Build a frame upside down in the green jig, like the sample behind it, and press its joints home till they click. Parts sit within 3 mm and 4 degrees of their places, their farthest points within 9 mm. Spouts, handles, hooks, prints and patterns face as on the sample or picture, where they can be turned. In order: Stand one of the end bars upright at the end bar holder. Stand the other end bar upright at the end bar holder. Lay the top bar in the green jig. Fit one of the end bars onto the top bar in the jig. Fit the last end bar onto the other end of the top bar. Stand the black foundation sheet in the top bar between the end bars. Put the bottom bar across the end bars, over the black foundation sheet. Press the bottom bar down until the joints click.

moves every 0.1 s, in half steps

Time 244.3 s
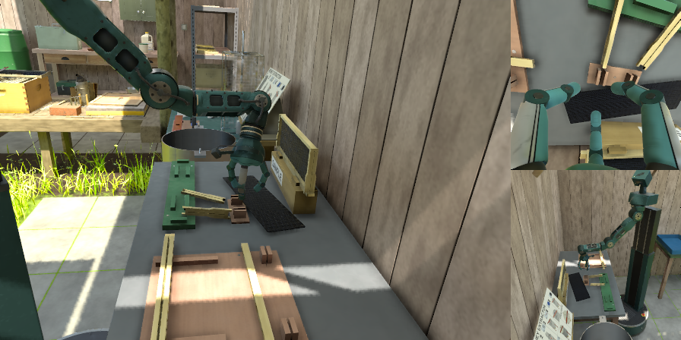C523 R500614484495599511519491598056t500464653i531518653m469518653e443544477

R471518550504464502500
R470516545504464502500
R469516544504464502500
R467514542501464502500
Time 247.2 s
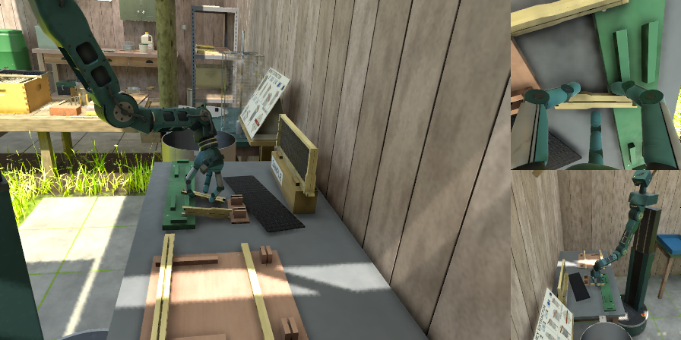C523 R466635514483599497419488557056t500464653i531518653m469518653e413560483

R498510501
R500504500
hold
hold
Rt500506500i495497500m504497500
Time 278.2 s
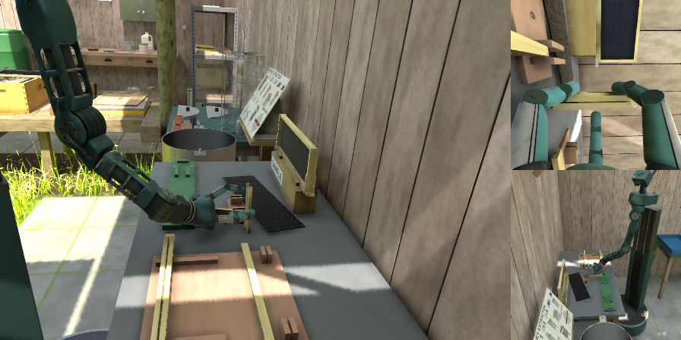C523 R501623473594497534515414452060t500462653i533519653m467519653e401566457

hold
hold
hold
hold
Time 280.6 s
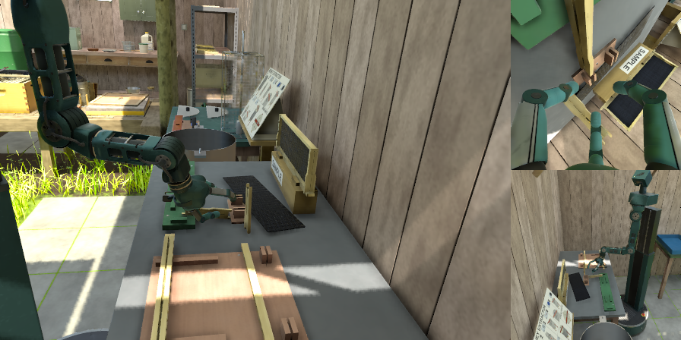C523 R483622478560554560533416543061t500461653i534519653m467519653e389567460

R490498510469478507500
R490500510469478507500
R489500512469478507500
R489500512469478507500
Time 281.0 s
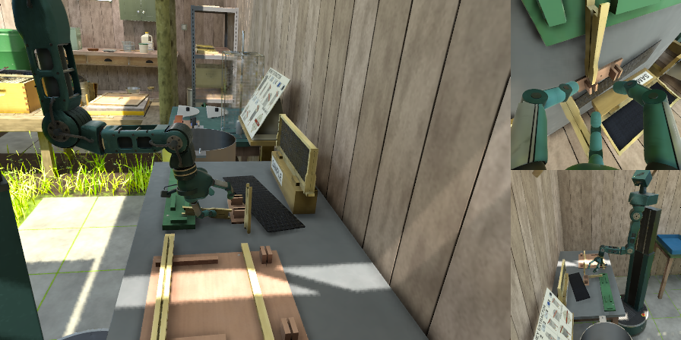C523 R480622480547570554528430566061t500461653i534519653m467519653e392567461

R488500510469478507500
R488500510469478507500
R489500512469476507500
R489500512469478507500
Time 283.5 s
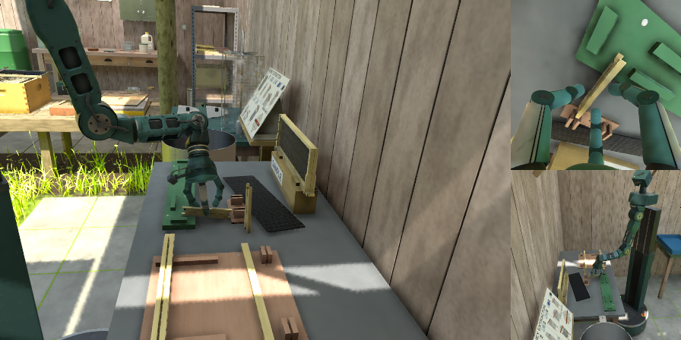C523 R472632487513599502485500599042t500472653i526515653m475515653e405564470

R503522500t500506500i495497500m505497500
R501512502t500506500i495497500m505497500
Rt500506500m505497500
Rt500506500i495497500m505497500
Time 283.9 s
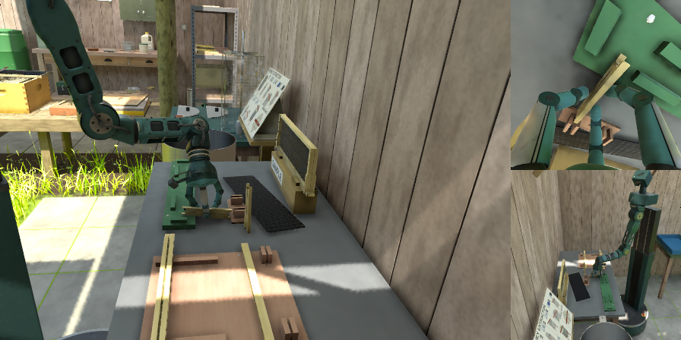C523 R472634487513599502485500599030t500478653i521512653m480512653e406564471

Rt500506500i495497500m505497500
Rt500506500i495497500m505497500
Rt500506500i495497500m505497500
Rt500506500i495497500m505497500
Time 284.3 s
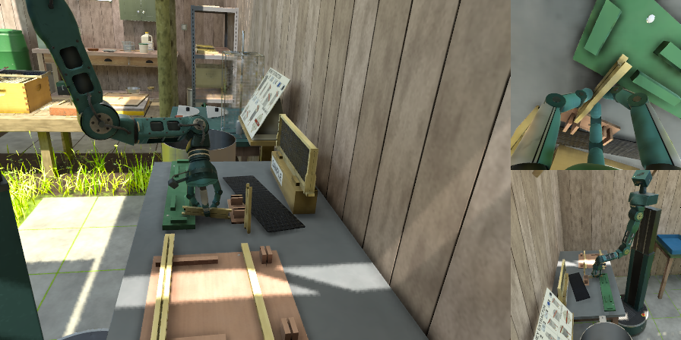C523 R472634487513599502485500599016t500486653i516509653m485509653e406564471

Rt500501499i495497499m501499499
Rt500500499i494497499
Ri494496499
Rt500503499i498499499m502499499
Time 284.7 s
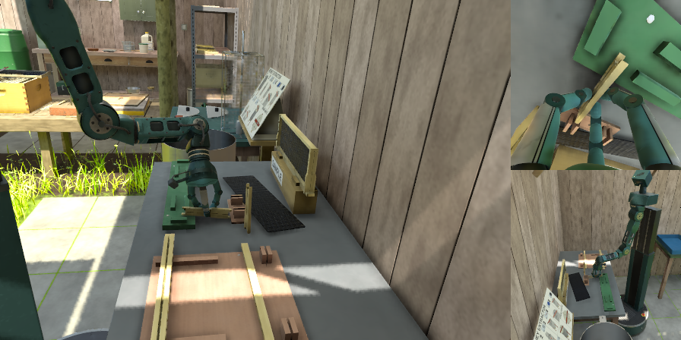C523 R472634487513599502485500599014t500484653i512507653m486508653e406564471

Rt500508497i495497497m508495497
Rt500513494i490494493m513492493
R499494498t500514493i486492491m515491491
R499486498m512492493
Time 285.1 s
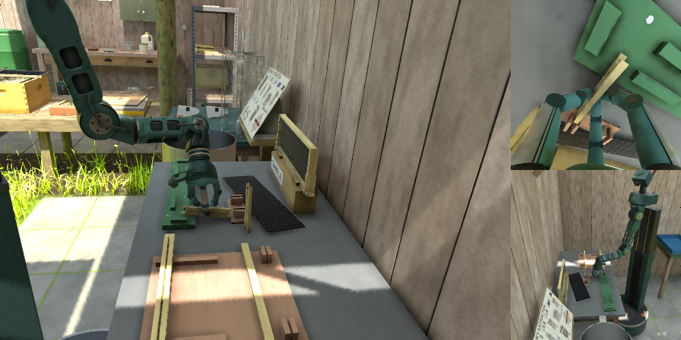C523 R472633487513599502485500599008t500486653i510506651m490506651e406564471

R497476500m512493493
R497468500
R494464499
R494464499
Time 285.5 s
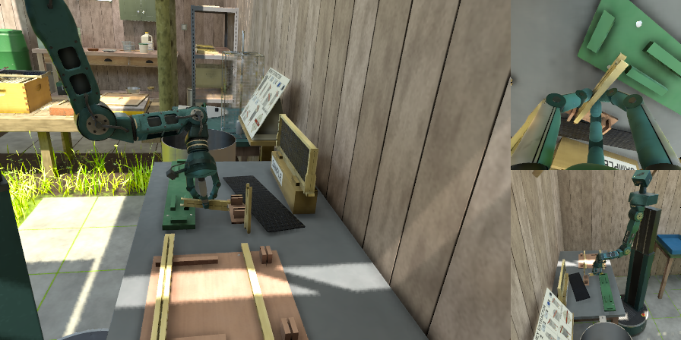C523 R471626487513599502485500599007t500485653i509505651m491505651e404565470

R497472500
R500482500
R500492500
hold
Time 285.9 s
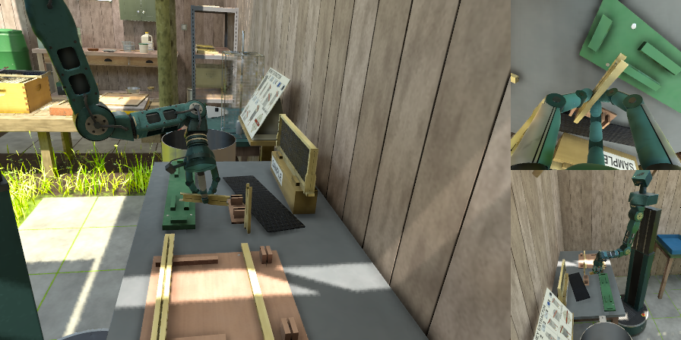C523 R471623487513599502485500599007t500485653i509505651m491505651e404565470

hold
R501498502503504500500
R505496503506508501500
R509492508511512501500
R513492513517518504500
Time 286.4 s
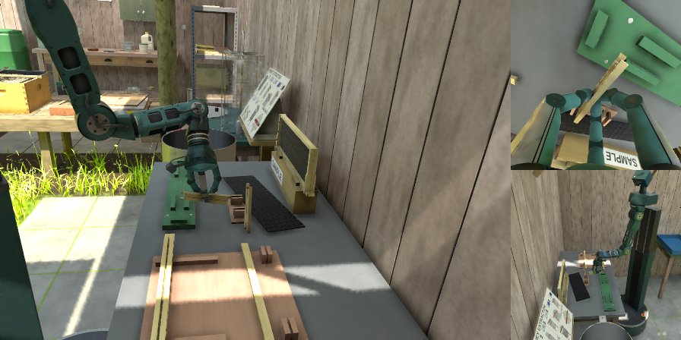C523 R472622488513599506490495599007t500485653i509505651m491505651e405564470

R516490516522524505500
R517488517525528505500
R517488517525530505500
R516488516524530507500
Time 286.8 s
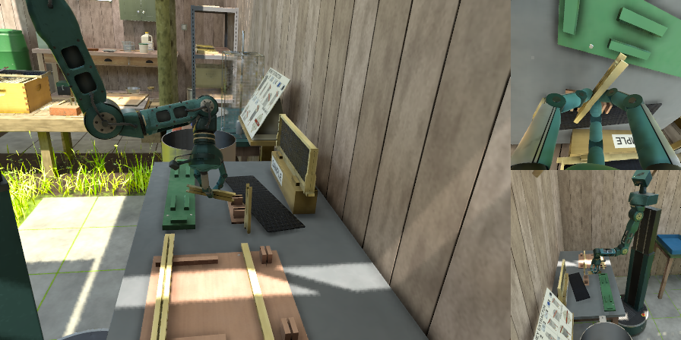C523 R475620491512598519508480598007t500485653i509505651m491505651e410563470

R516488516525528505500
R516490516525528505500
R516490516525528505500
R514490514525528505500
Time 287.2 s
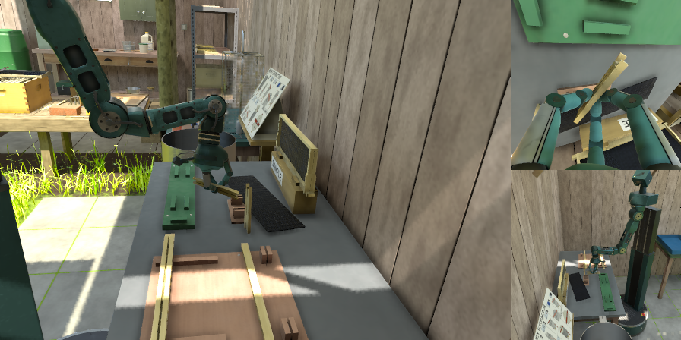C523 R479617496514592535532462587007t500485653i509505651m491505651e414562469

R514490514525528505500
R513492513525530505500
R513492513525530505500i489492493m510493493
R513492513525528505500i490492493m510492493
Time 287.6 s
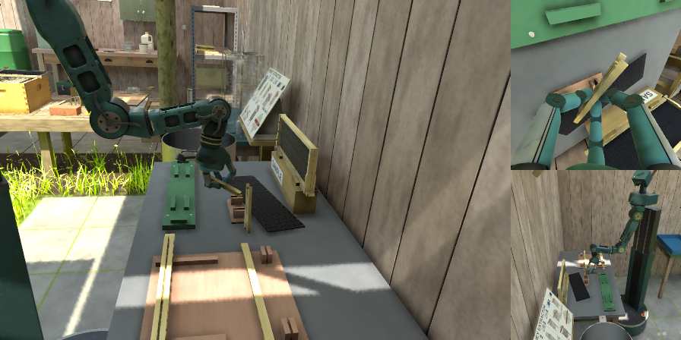C523 R481616499519586547549450571007t500485653i509505651m491505651e415562467

R512492511525528505500i490492493m510492493
R512494511525528505500i490492494m510492494
R510494512525528505500i490492494m510492494
R509494511525530505500i490492494m510492494
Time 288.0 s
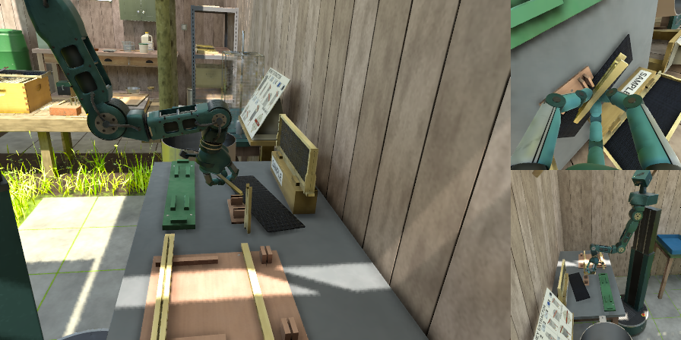C523 R485614502528576559566440546007t500485653i509505651m491505651e415562465

R508494509525528505500i490492493m510492493
R508496509525528505500i490492493m510492493
R509496511525528505500i490492493m510492493
R508496509525530505500i490492493m510492493
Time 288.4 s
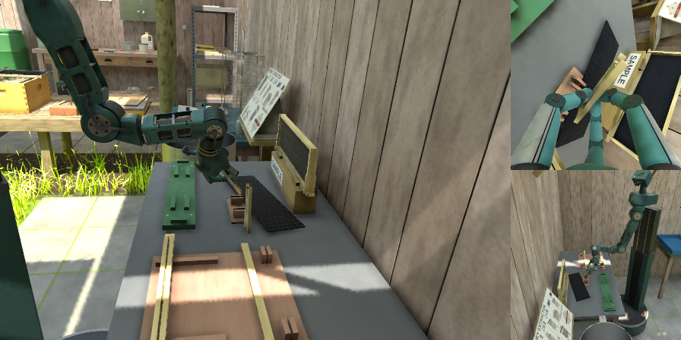C523 R487613504537567564575437522007t500485653i509505651m491505651e412563463

R506496508525530505500i490492494m509492494
R506496508525528505500i491492494m509492494
R506496508525528505500i491492494m509492494
R506498508524528504500i491492493m509492493
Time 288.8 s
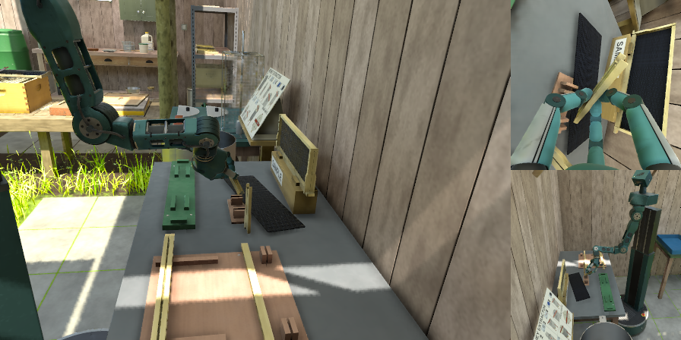C523 R489611506551555566579440490007t500485653i509505651m491505651e408564462

R508498506524528504500i491492493m509492493
R505500506525528505500i491492493m509492493
R504500505525530505500i491492494m509492494
R502500506525530505500i491492494m509492494
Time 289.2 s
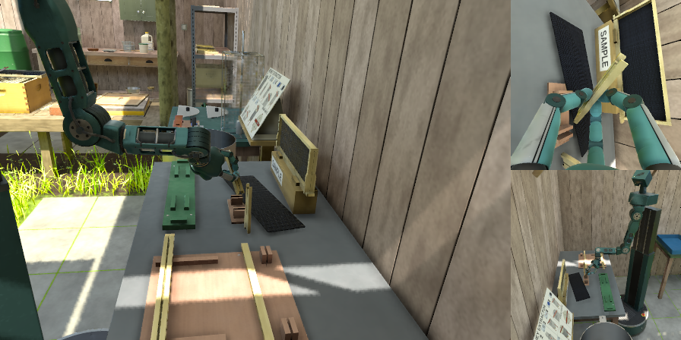C523 R491611508563546563576447462007t500485653i509505651m491505650e402565461

R505498506525528505500i491492494m509492494
R504500505525528505500i491492494m509492494
R504500505525528505500i491491494m509491494
R501500504525528505500i491491494m508491494
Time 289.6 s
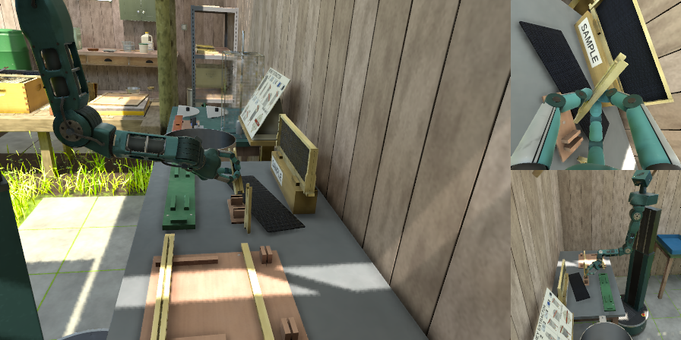C523 R492610508574538556567460438007t500485653i509505651m491505650e397566461

R503500503524530504500i492491494m508491494
R503502503524530504500i492491494m508491494
R500502503525528505500i492491494m508491494
R501500502525528505500i492491494m508491494
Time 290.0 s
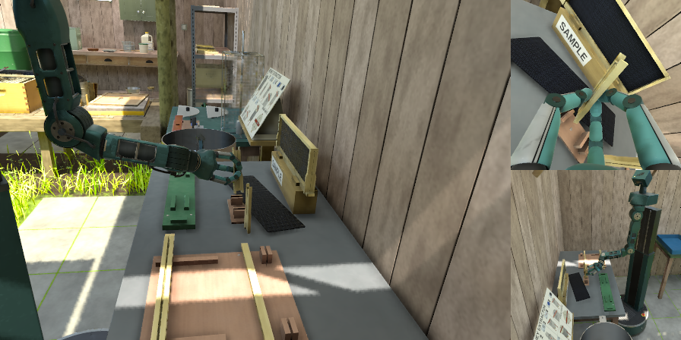C523 R493610509584531544552475418007t500485653i509505651m491505651e392567461

R501500502525528505500i492491494m508491494
R501502502524528504500i492491494m508491494
R501504502524528504500i492491494m508491494
R500508500521524503500i492491494m508491494
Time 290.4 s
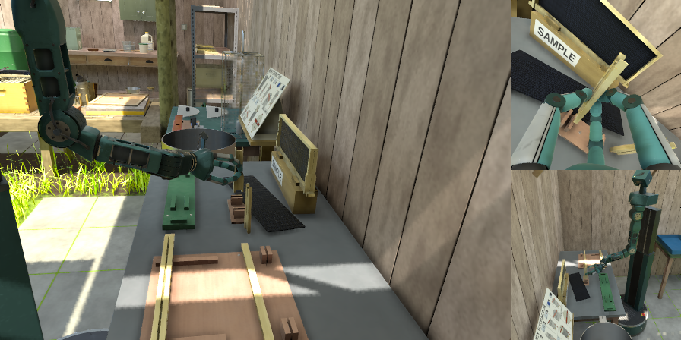C523 R493611509591528531534493406007t500485653i509505651m491505651e388567461

R500512500515518503500i492491494m508491494
R500514500511512501500i492491494m508491494
R500510500506506501500t500515492i492491494m508491494
R500508500i492491494m508491494
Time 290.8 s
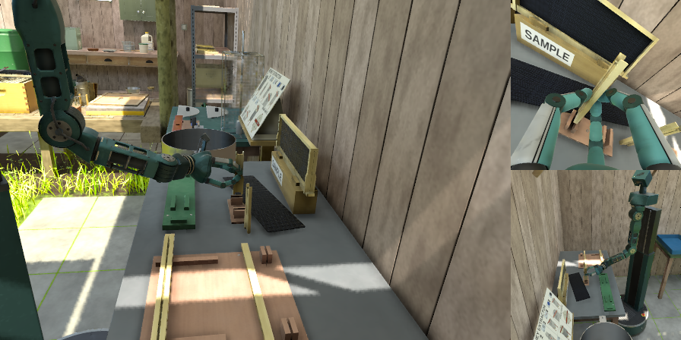C523 R493613508593527524525502403007t500485653i509505651m491505651e388567461

Ri492491494m507491494
R500502500i493491494m507491494
Ri493491494m507491494
Ri493491494m507491494
Ri493491494m507491494
Ri493491494m507491494
Ri493491494m507491494
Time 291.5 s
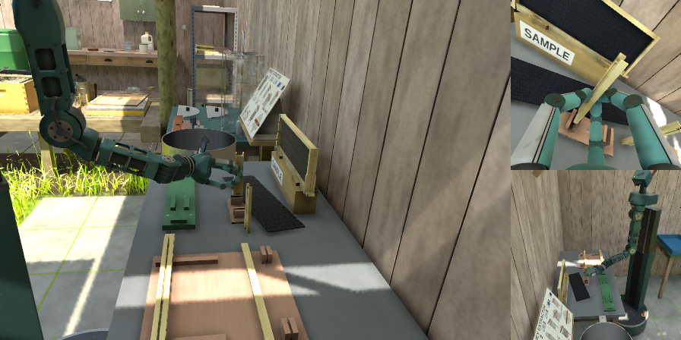C523 R493614508593527524525502403007t500485653i509505651m491505650e389567461

R500500500500502500500i493491494m507491494
Ri493491495m507491495
Ri493491495m507491495
Ri493491495m507491495
R496500501i493491494m507491494
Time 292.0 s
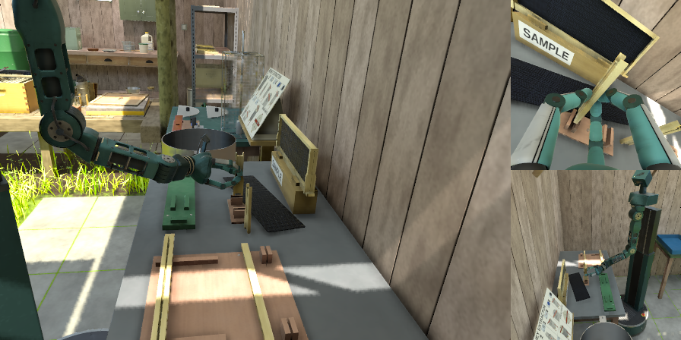C523 R494614508593527523524502403007t500485653i509505651m491505651e389567461

R496502501500502500500i493491494m507490494
R496504501502504499500i493491494m507490494
R496506501i494491495m506490495
R497510500i494491495m506490495
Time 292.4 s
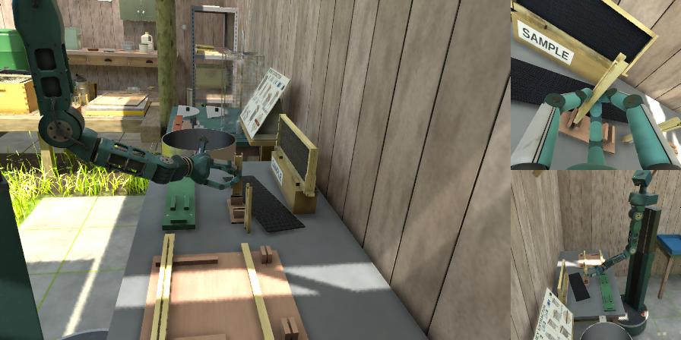C523 R493615509594526522522502402007t500485653i509505651m491505650e388567461

R500512500i494491495m506490495
R501510502i494491495m506490495
R500508500i494491495m506490495
Ri494491495m506490495
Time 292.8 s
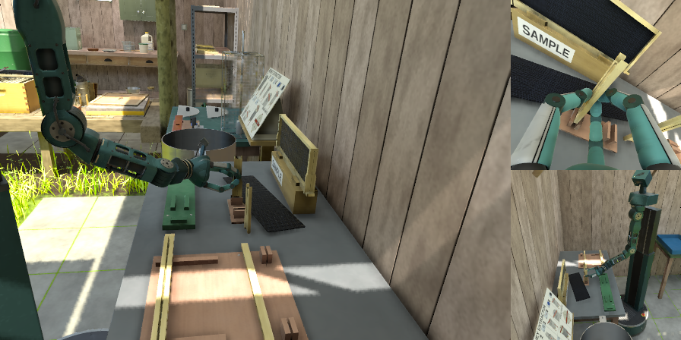C523 R492617509594526522522502402007t500485653i509505651m491505651e389567461

Ri494491495m506490495
Ri494490495m506490495
Ri494490495m506490495
Ri494490495m506490495
Ri494490495m506490495
Ri494490495m506490495
Ri494490495m506490495
R500502500i494490495m506490495
R500508500i495490495m506490495
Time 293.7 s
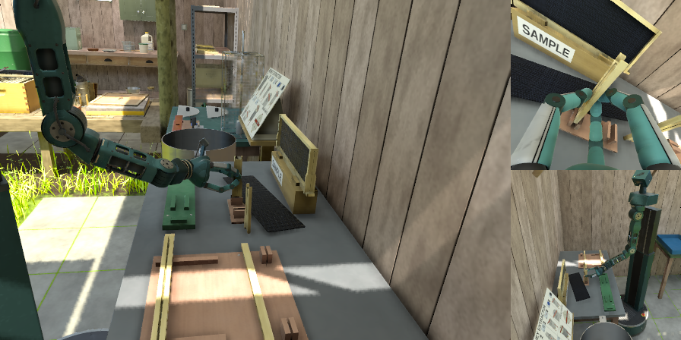C523 R492617509594526522522502402007t500485653i509505651m491505651e390567461

R500512500i495490495m506490495
R501518502i495490495m505490495
R500522500i495490495m505490495
R498518501i495490495m505490495
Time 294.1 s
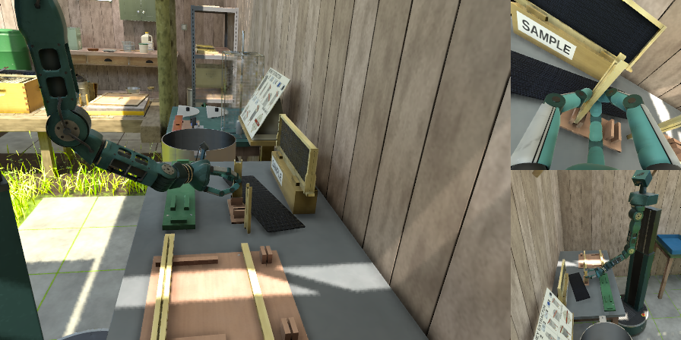C523 R492621509594526522522502402007t500485653i509505651m491505651e392567462

R500510500i495490495m505490495
R500504500i495490495m505490495
Ri495490495m505490495
Ri495490495m505490495
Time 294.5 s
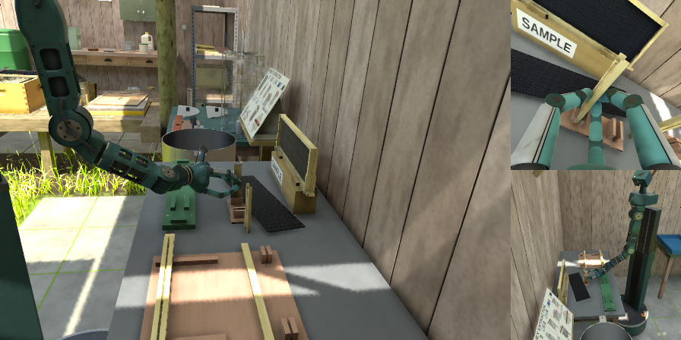C523 R492622509594526522522503402007t500485653i509505651m491505650e393566462

Ri495490495m505490495
Ri495490495m505490495
Ri495490495m505490495
Ri495490495m505490495
Ri495490495m505490495
Rt500512495i496494497m504494497
Rt500504498i499497499m501497499
Rt500499500i501500500m499500500
Rt500499500i501501500m499501500
Rt500499500i502501500m498501500
Rt500498500i502501500m497501500
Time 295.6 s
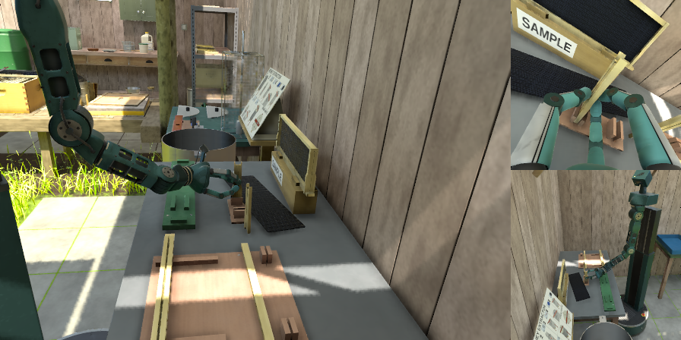C523 R492622509594526522522503402011t500483653i511506651m490506651e393566462

Rt500495499i506503500m494504500
Rt500489499i511506501m487508501
Rt500488499i513508501m486508502
Rt500492500
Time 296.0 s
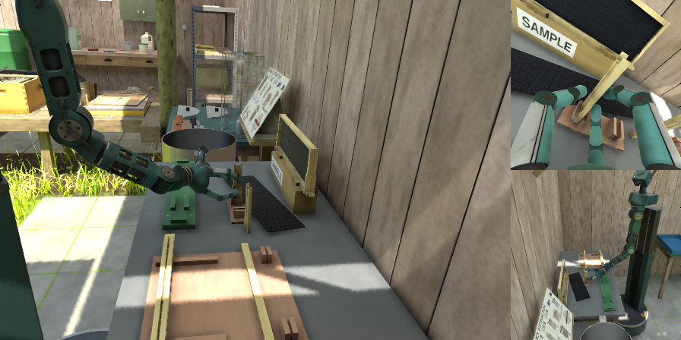C523 R492622509594526522522502402033t500473653i520511652m479512651e393566462

Rt500497500
Ri503502500
hold
hold
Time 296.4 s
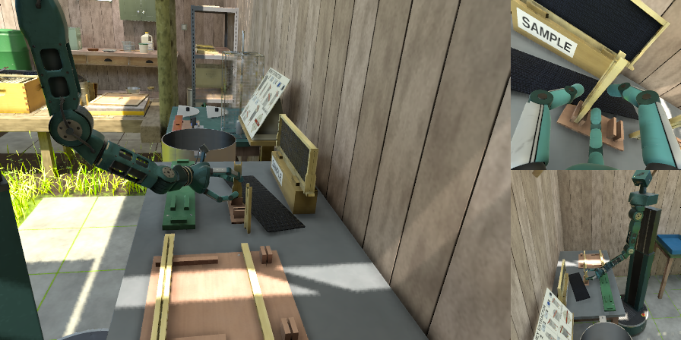C523 R492622509594526522522502402043t500470653i526515652m474515652e393566462

hold
R493498498t500498500i502501500m498501500
R483496496t500493500i506504500m493504500
R473494489500502503500t500489500i509505500m490506500
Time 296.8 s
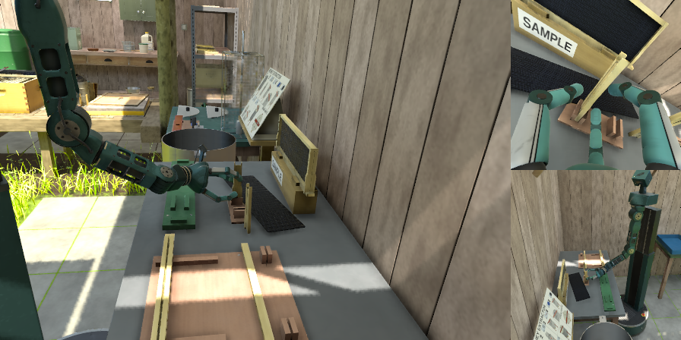C523 R491622508594526522522502402048t500467653i528516652m472516652e391567462

R464492478499504506500
R460492458500506513500
R465492438501508520500t500499500i502501500
R472494419503510526500
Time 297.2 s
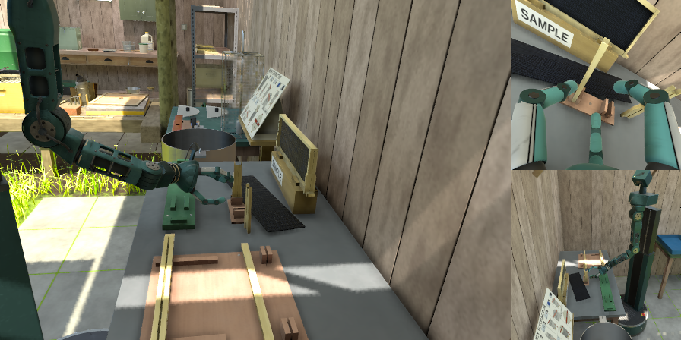C523 R483621500592535518518504402066t500458653i535520652m464521652e379566458

R479496406503512532500
R483498400502514534500
R483500400502514537500
R482500399502514537500
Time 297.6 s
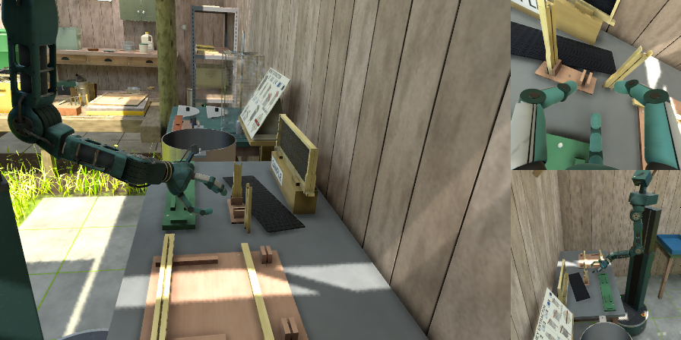C523 R478621478582557511507510401066t500459653i535520652m464521652e372565463

R483500397502514537500
R484500399502514537500
R484500399501514536500
R485500396501514536500
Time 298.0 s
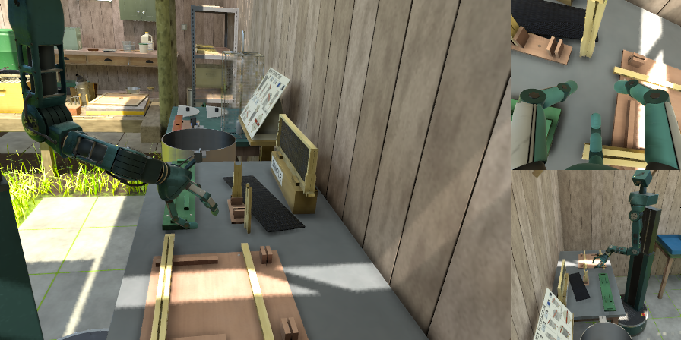C523 R473621456564576505494511401066t500459653i535520652m464521652e378566466

R485500396502514537500
R486498398502514537500
R486498398502514537500
R486498398502514537500
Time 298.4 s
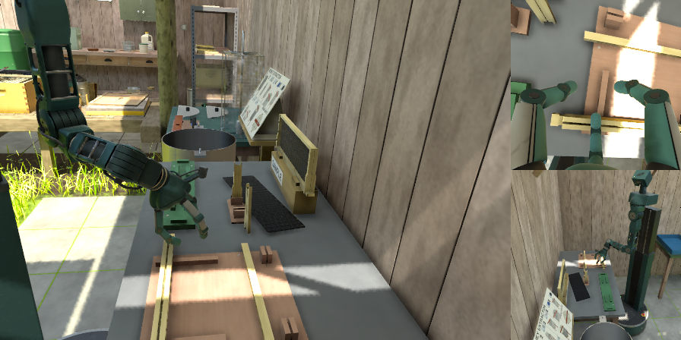C523 R469621434542591501481510402066t500459653i535520652m464521652e391567458

R486500398501512536500
R486500398501512536500
R486500401501514536500
R486498411501512533500
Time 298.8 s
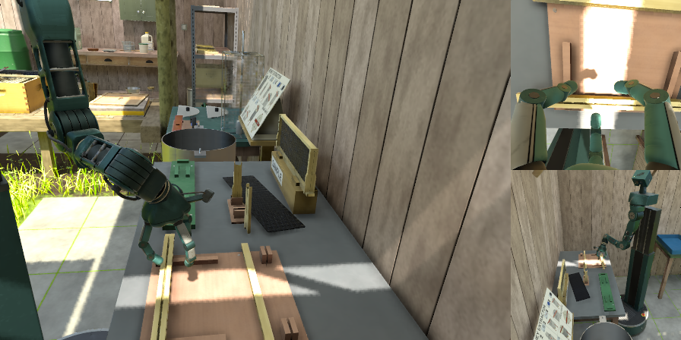C523 R465622414520598500471505404066t500459653i535520652m464521652e404563443

R489500424502510527500
R492500447501508520500
R495500465500504513500
R497500484
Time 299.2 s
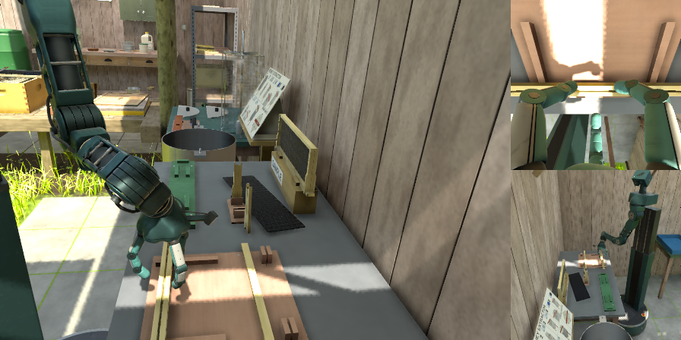C523 R462622399501600500464501407066t500459653i535520652m464521652e412558432

hold
hold
hold
hold
